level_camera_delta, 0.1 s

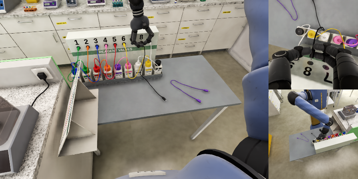R 56 454 754, 19 98 -6, -94 16 -29, 5, tips 0 -16 159, 15 10 160, -15 12 161. Base. Camera 1507, 0 77 64, 100 0 0

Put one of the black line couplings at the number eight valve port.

R500517507501500500495t500511494i500491495m500489494 B500500500
